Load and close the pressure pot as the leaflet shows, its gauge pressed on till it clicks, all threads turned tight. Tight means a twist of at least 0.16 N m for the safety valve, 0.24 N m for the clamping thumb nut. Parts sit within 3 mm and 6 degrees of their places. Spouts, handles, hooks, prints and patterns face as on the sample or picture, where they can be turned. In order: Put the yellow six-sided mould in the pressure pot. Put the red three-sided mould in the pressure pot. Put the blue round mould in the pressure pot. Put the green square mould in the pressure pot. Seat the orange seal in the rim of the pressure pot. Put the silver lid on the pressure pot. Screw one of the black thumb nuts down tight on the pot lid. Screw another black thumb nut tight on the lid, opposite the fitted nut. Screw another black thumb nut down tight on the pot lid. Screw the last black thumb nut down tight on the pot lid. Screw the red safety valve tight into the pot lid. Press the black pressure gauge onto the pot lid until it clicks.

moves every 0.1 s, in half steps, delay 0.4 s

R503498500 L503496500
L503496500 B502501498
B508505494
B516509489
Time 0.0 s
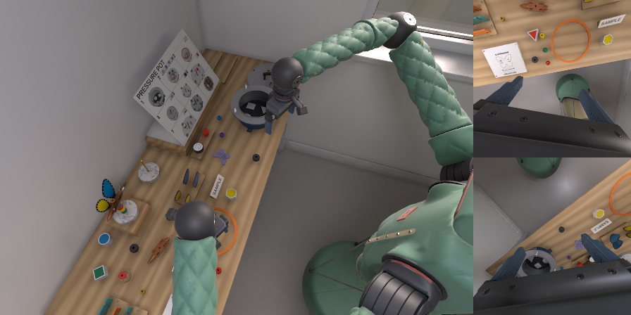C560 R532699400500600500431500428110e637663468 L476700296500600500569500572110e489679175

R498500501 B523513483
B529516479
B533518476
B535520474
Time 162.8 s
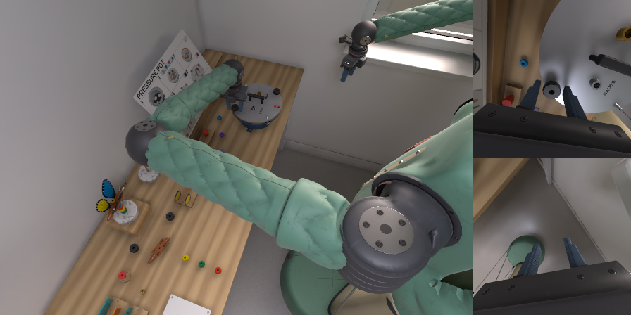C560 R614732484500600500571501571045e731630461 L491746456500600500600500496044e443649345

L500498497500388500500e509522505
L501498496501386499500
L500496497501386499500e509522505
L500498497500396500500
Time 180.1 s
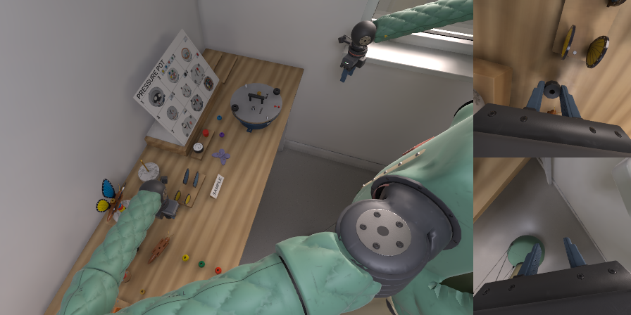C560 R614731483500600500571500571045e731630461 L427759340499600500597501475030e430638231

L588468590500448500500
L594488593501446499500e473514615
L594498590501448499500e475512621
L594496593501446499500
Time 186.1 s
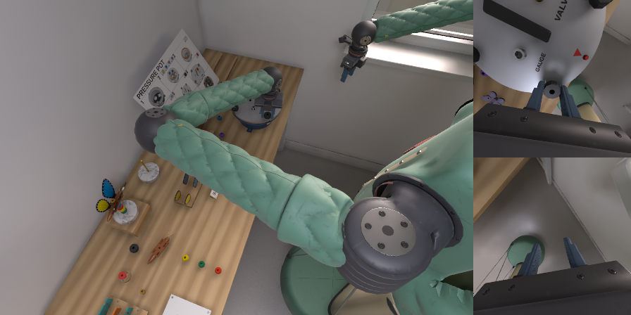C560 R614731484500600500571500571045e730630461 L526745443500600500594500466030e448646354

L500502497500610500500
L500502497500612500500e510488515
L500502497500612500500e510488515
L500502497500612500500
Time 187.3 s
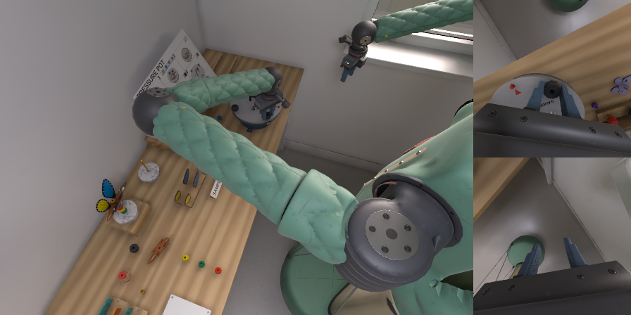C560 R614732484500600500571501571045e731631461 L526745443500600500406500465030e450633359

hold
hold
hold
L500496497500500500500
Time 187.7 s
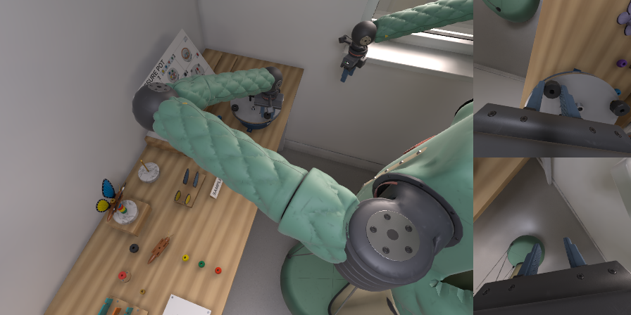C560 R614731484500600500571500571045e730630461 L526745443500600500408500539030e451631360

hold
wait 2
L500498497500500500514
hold
hold
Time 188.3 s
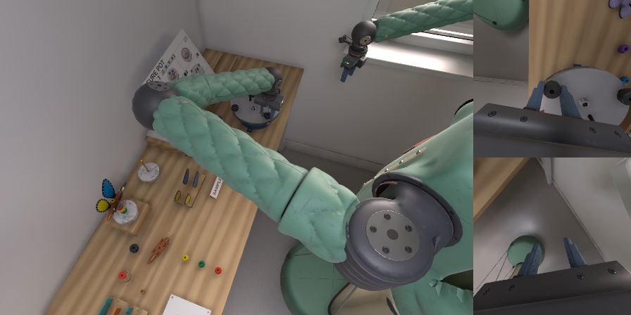C560 R614732484500600500571501571045e731630461 L526745443500600500410500543030e451631360

hold
L500498497500482500500
L500500497500442500500
L500500497500406500500e504520504
L500500497500392500500
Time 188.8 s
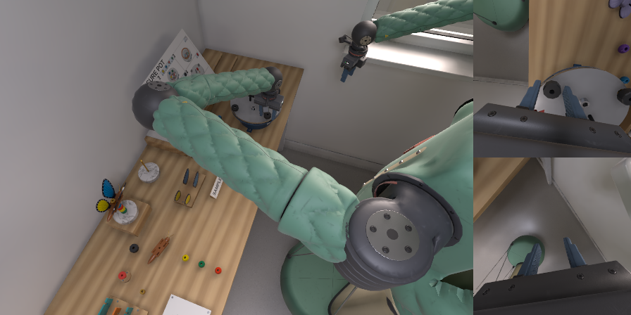C560 R614731484500600500571501571045e731630461 L526746443500600500410500543044e451631360

L500498497500392500500e504518504
L500498497500392500500
L500496497501390501500
L500498497501392501500e501528499
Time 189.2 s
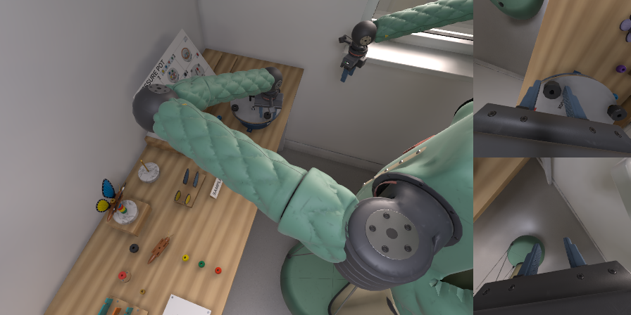C560 R614731484500600500571501571045e731630461 L526746443500600500400500497044e450633359

L500498497500392500500e503524500
L500498497500392500500
L500498497500390500500e503526500
L500498497500390500500
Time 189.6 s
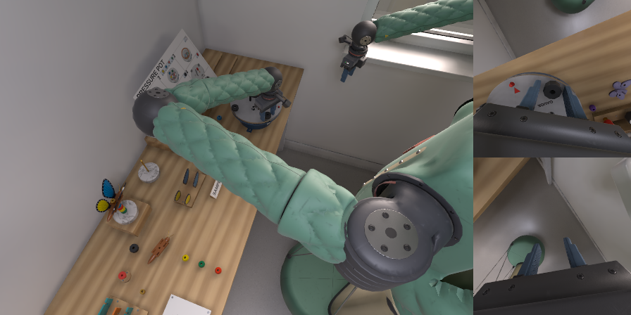C560 R614731484500600500571501571045e731630461 L526746443500600500432500426044e449637357

L500496497500390500500e501522499
L500498497500392500500
L500498497500392500500e504524501
L500498497500392500500
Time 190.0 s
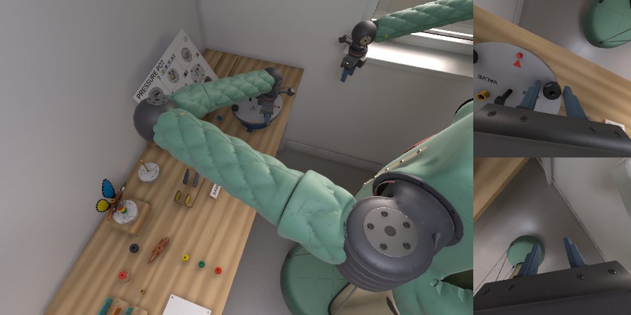C560 R614732484500600500571500571045e731630461 L526746443500600500506500400044e449641356

L500496497500392500500
L500498497500392500500e504528499
L500498497500392500500
L499496496501392501500e504526499
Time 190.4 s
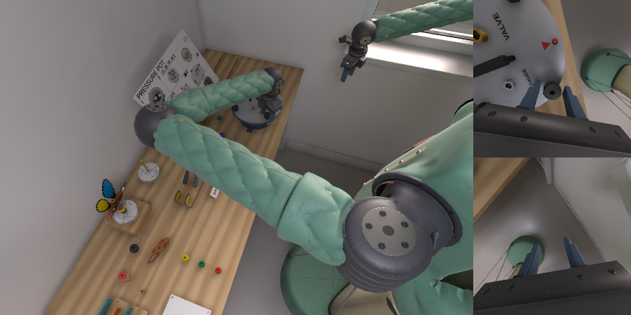C560 R614732484500600500571501571045e731630461 L526746443500600500576500435044e448645354

L499498496500388500500
L500496497500390500500e504532496
L500498497500406500500
L501498499501448501500
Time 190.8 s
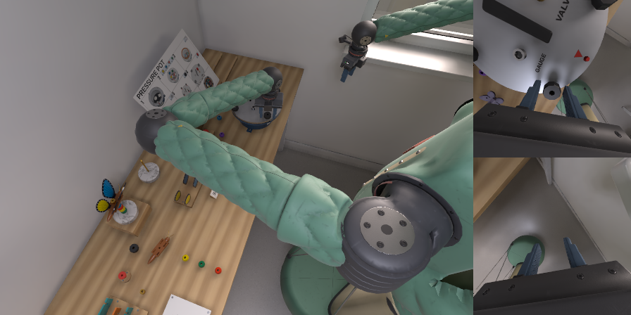C560 R614731484500600500571501571045e731630461 L526746443500600499600500507044e447650352

hold
hold
L500496497501502499460
L500496497501502499460
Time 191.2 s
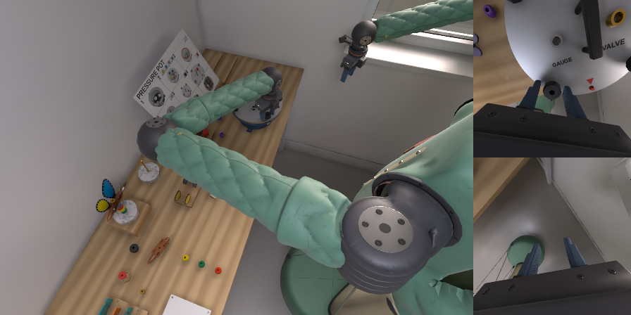C560 R614731484500600500571501571045e731630461 L526746443500600499570500571044e447655351

L499498496500500500460
L500498497500500500490
L500498497500516500490e507496513
L500498497500558500490
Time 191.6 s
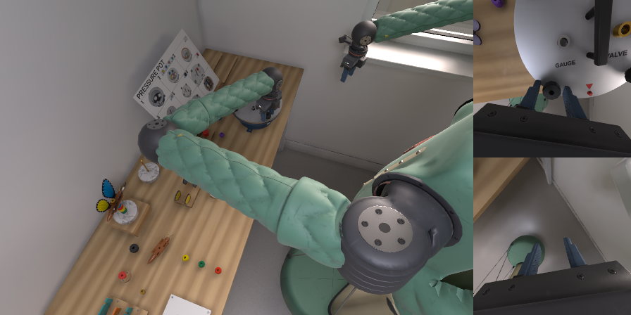C560 R614732484500600500571501571045e731630461 L526746443500600500569500573035e447655350

L500498497500594500500e509480520
L500498497500610500500
L500498497500612500500e509476520
L500498497500610500500
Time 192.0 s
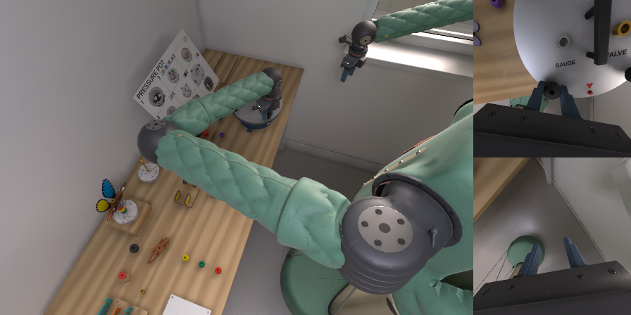C560 R614732484500600500571500571045e731630461 L526746443500600500575500566030e447653351

L500498497500612500500
L500498497500612500500e510484518
L500498497501612501500
L500498497501610501500e512482520
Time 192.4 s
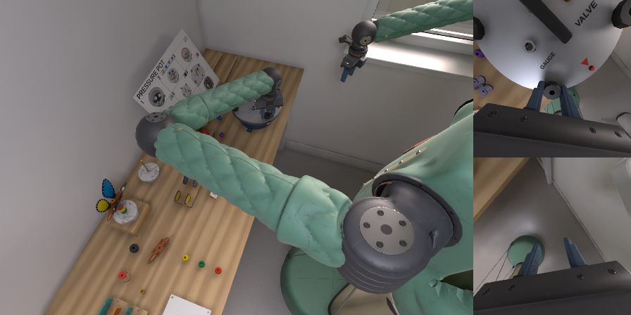C560 R614731484500600500571501571045e731630461 L526746443500600500600500493030e448647353

L500498497500612500500
L500498497500610500500
L500498497501610501500e509488514
L499498499501612501500
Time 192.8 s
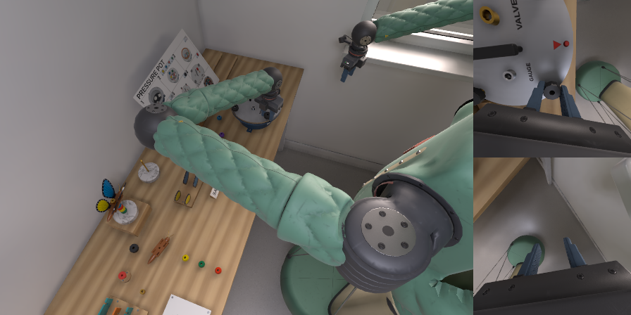C560 R614732484500600500571501571045e731630461 L526746443500600500564500423030e448643355

L499498499500612500500e510488515
L499498499500612500500
L499498499501612501500e512488517
L499498499501612499500
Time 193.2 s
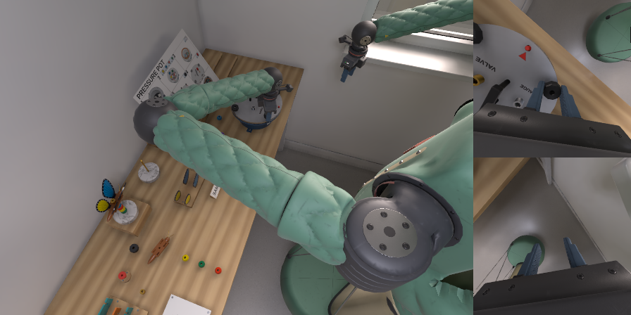C560 R614731484500600500571500571045e730630461 L526746443500600500489500401030e449639357

L499498499500610500500e512488517
L499498499501612501500
L500498500501612499500
L500498500500610500500e510498513
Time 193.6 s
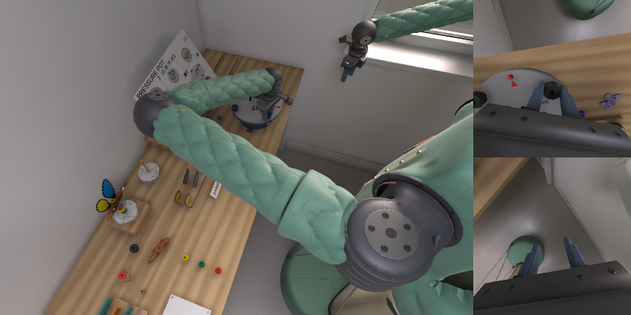C560 R614732484500600500571501571045e730630461 L526746443500600500420500440030e450635358

L499498499501592499500
L501498499501550499500
hold
hold
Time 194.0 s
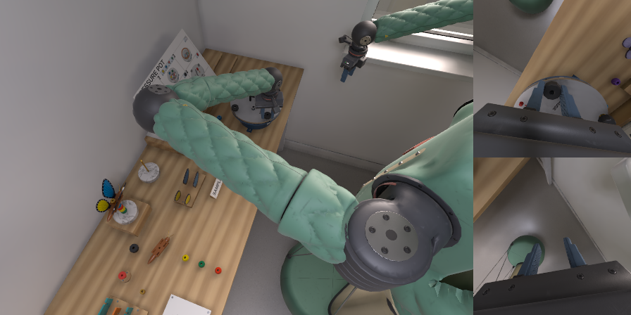C560 R614731484500600500571501571045e731630461 L526746443500600499402500517030e451632360

L500496497500500500500
hold
hold
hold
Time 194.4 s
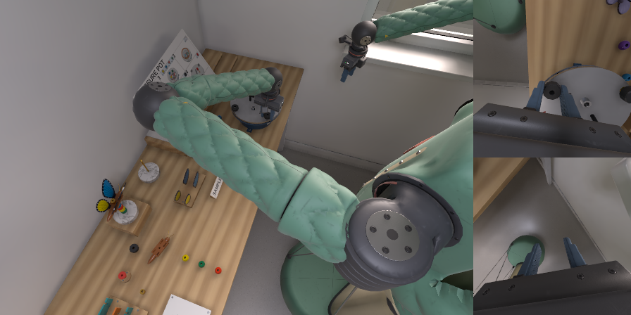C560 R614732484500600500571501571045e731630461 L526746443500600500412500548030e451632360

L500496497500500500514
hold
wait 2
L500498497500498500500
L500498497501472499500
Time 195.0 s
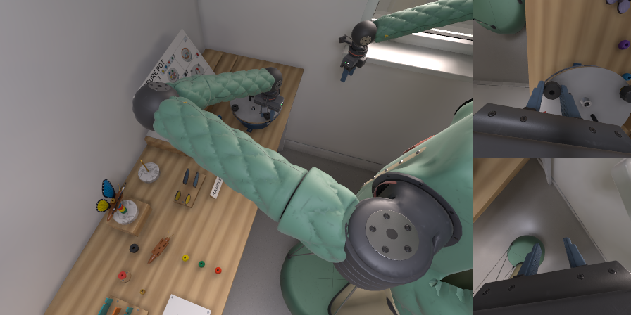C560 R614731484500600500571501571045e731630461 L526746443500600500412500548034e451632360

L500498497501428499500e504518504
L500498497500400500500
L501498499500390500500
L500498497500388500500e504522504
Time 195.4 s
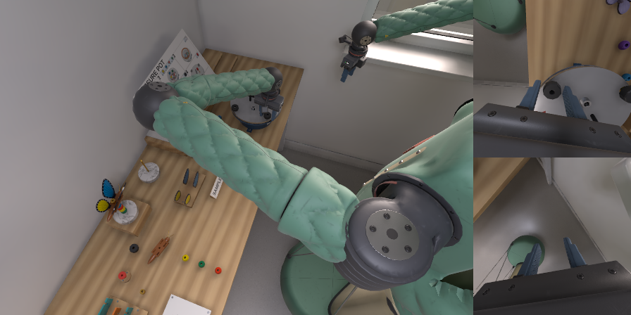C560 R614731484500600500571501571045e731630461 L526746443500600500409500541044e450632359

L500498497500390500500
L500498497500392500500
L500498497500392500500e504526501
L497498497500390500500
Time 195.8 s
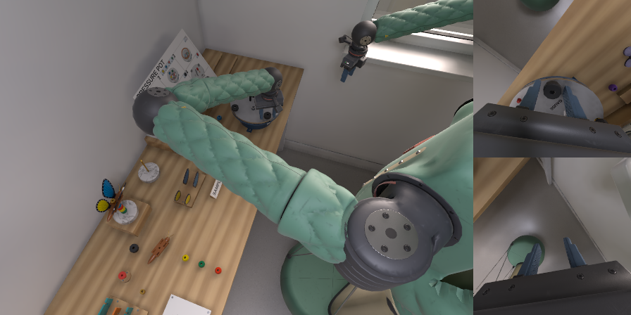C560 R614731484500600500571501571045e731630461 L526746443500600500406500466044e450635358

L499496496500388500500
L500500494500390500500e504526501
L501496499500390500500
L501496499500388500500
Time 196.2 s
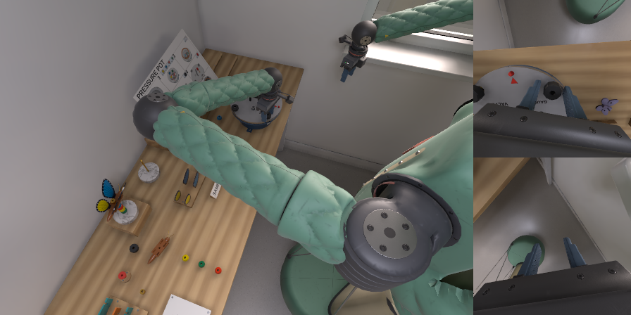C560 R614731484500600500571501571045e731630461 L526746443500600500459500409044e449638357

L500498497500388500500e506526503
L500496497500392500500
L500498497500392500500
L499500496500390500500e504530499
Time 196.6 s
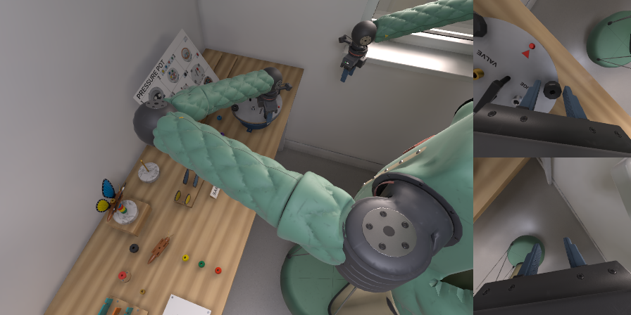C560 R614732484500600500571501571045e731630461 L526746443500600500538500408044e448643355

L500498497500390500500
L500496497500390500500
L500498497500388500500e506534497
L500498497500390500500
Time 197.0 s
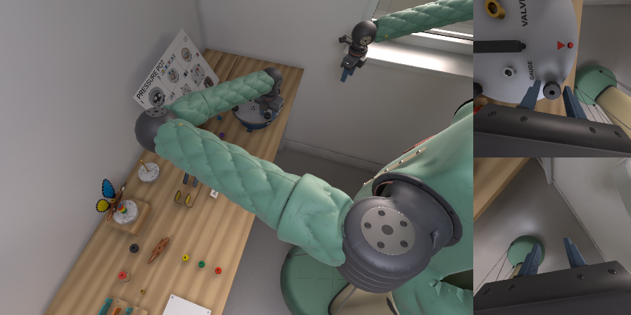C560 R614732484500600500571501571045e731630461 L526747443500600500593500463044e448648353

L500496497500388500500e507532498
L500498497500392500500
L499496499501390501500e507530498
L501498496500390500500
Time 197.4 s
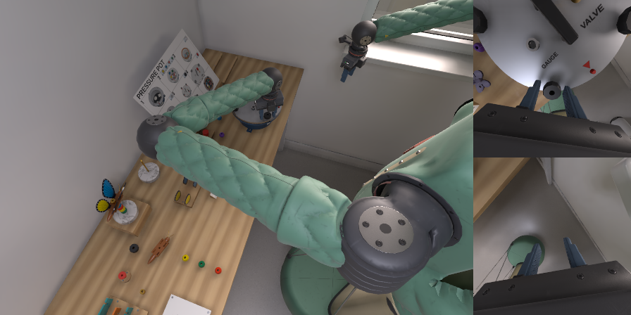C560 R614731484500600500571501571045e731630461 L526746443500600500591500542044e447653351

L500496497501388499500e507532496
L500498497500392500500
L500498497501390501500e510534498
L500498497500418500500
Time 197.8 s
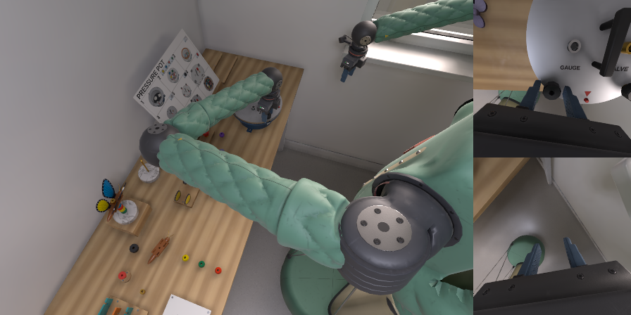C560 R614732484500600500571501571045e731630461 L526746443500600500532501595044e448659349

L500496497500462500500
hold
L500498497501500501460
L500498497500500500460
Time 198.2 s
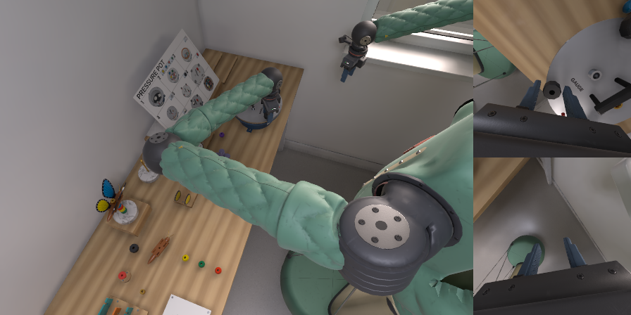C560 R614732484500600500571501571045e731630461 L526746443500600500461500592044e448665347

L499498496500500500460
hold
hold
L500498497500528500500
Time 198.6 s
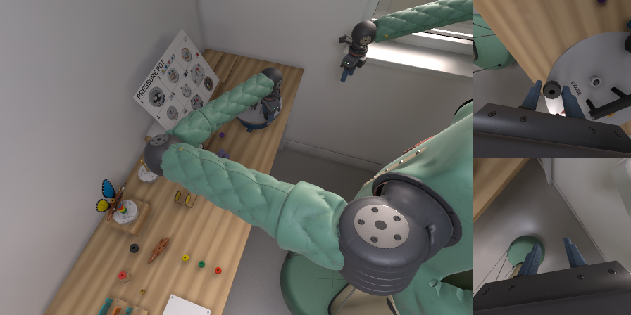C560 R614731484500600500571501571045e731630461 L526746443500600500457500590030e448666347

L500498497500572500500e503482514
L500498497500600500500
L499498499500610500500e503468520
L499498499500612500500
L499498499500610500500e505474518
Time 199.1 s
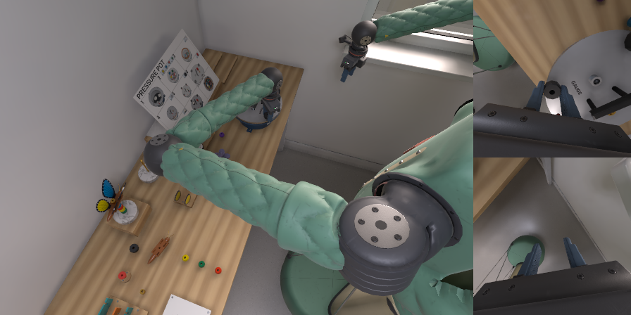C560 R614731484500600500571501571045e731630461 L526746443500600500470500595030e448664347

L499498499500610500500
L499498499500610500500e506474520
L499498499500610500500
L499498499500612500500e507478518
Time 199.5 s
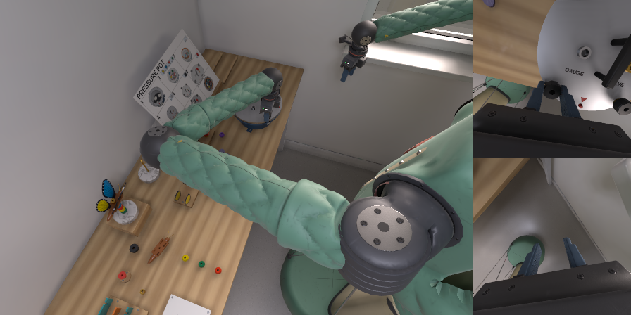C560 R615731484500600500571500571045e730630461 L526746443500600500548500588030e447657349

L499498499500612500500
L500498500500612500500e510478521
L500498500501610501500
L500498500501610501500e512478522
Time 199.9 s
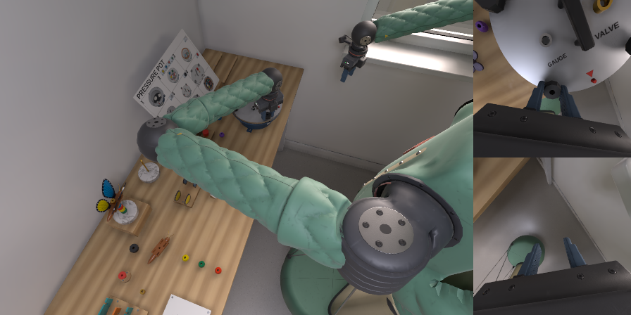C560 R614732484500600500571501571045e730630461 L526746443500600500596500527030e447651351

L500498500501610501500
L501498499501610501500
L501498499501610501500e512482520
L501498499501612501500
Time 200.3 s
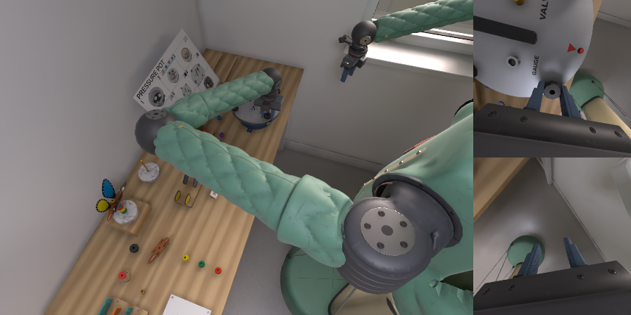C560 R614731484500600500571500571045e730630461 L526746443500600500586500449030e448646354

L501498499501612501500
L501498499501610501500e510488515
L501498499501612501500
L501498499501610499500e510488515
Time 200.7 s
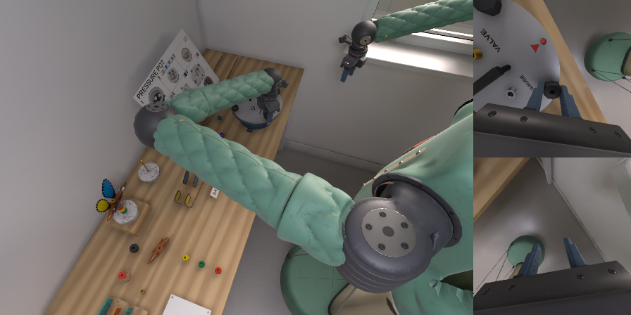C560 R614731484500600500571501571045e731630461 L526746443500600500522499402030e449641356

L500498497501608499500
L500498497501610499500e509494511
L500498497501612499500
L500498497501610499500e509492511
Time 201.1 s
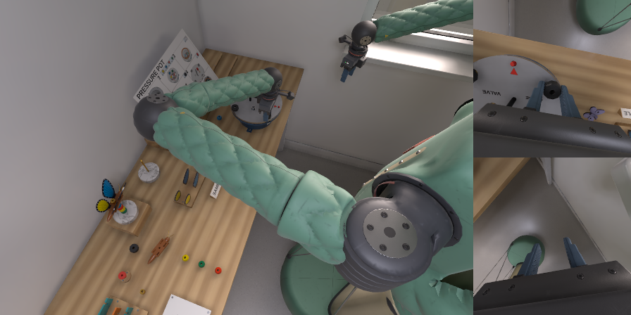C560 R614731484500600500571500571045e731630461 L526747443500600499444499417030e449637358

Re490506507 L500498497501612499500
L500498497501610499500e509496511
Re492508506 L500498497501582499500
L500498497501542499500
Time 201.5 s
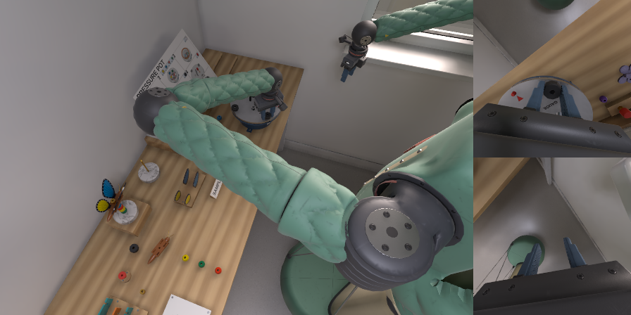C560 R615731484500600500571501571045e730629462 L526747443500600500402500483030e450634359

hold
hold
L500498497500498500514
hold
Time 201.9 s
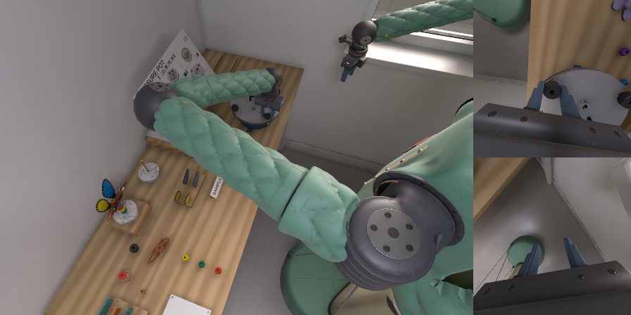C560 R614732484500600500571501571045e730630461 L526747443499600500412499547030e451632360

hold
hold
hold
L500496497501472499500e504510504
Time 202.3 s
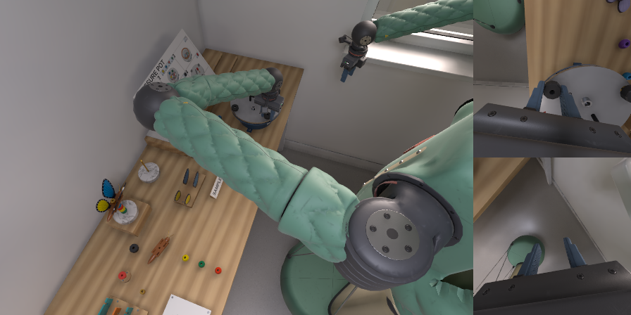C560 R614731484500600500571501571045e731630461 L526747443499600500412499548036e451632360

L500496497501428499500
L499498496500400500500e504520504
L500500494500390500500
L500496497500388500500e504520504
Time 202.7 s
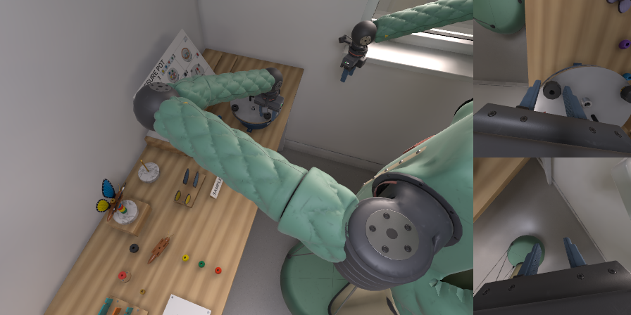C560 R614731484500600500571501571045e731630461 L526747443500600500409500542044e451632360

L500496497500390500500
L500498497500390500500e503526500
L500498497500390500500
L499496499500390500500e503524500
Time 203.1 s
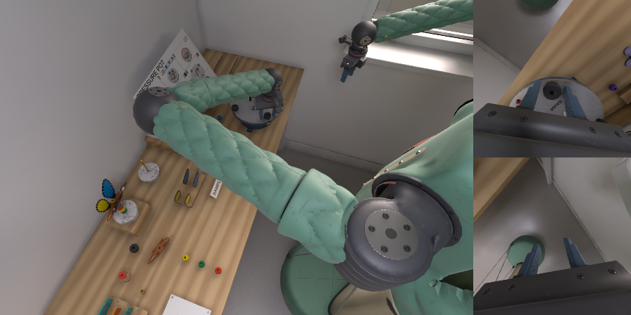C560 R614731484500600500571501571045e731630461 L526747443500600500406500467044e450635358

L500500497500392500500
L500498497500390500500e503524500
L500498497500388500500
L500496497500388500500e503524500
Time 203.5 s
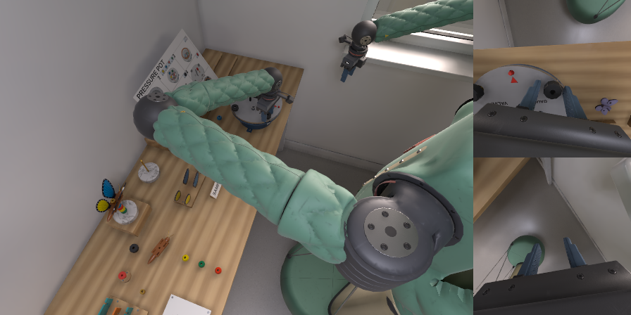C560 R614732484500600500571500571045e730630461 L526747443500600500458500409044e449639357

L501498496500388500500
L500496497501388501500e504524501
L500496497500392500500
L500498497500392500500
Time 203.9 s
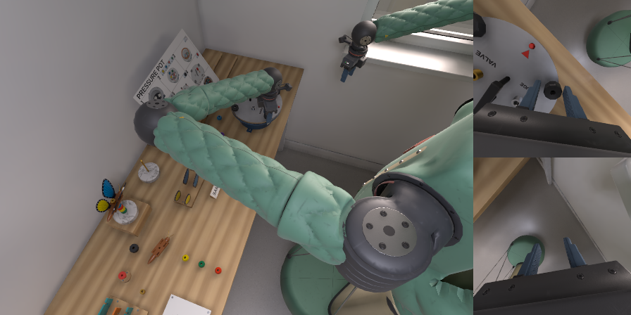C560 R614732484500600500571501571045e731630461 L526747443500600500537500407044e448643355

L500498497500392500500e506528500
L499498496500390500500
L500498497500388500500e504532496
L500498497500390500500
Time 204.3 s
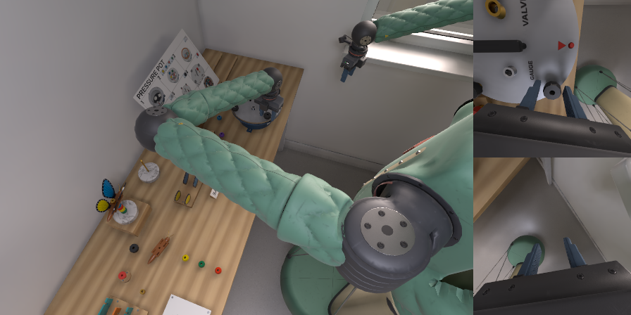C560 R614731484500600500571501571045e731630461 L526747443500600500593500463044e448648353

L500496497501392501500e504530496
L501498496500390500500e506530497
L500498497500388500500
L499498499500390500500e508536497
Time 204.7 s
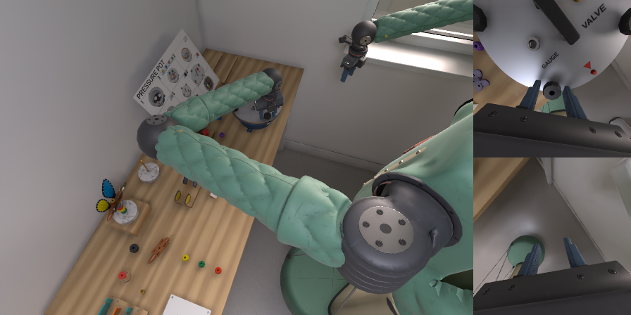C560 R614732484500600500571501571045e731630461 L526747443500600499591500541044e447653351

L500498497501390501500
L500496497501390501500e508532497
L501498496501388499500
L500496497501418499500e508526500
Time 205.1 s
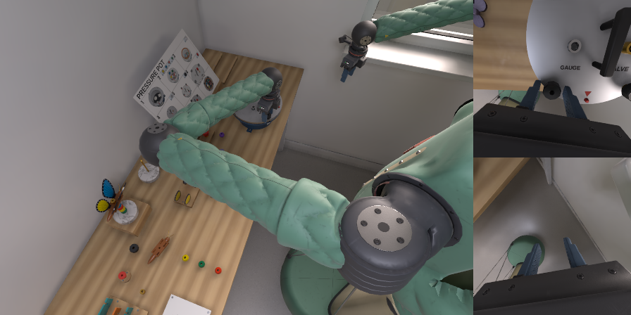C560 R614731484500600500571501571045e731630461 L526747443500600499533501594044e448659349

L500498497500462500500
hold
L500498497500500500460
L500498497500500500460
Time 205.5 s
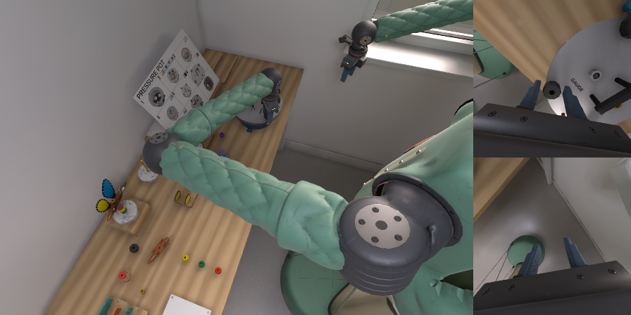C560 R614732484500600500571501571045e731630461 L526747443500600500461500592044e448665346

L500498497501500501460
L500496497501500501490
L500496497500500500490
L500496497500528500490
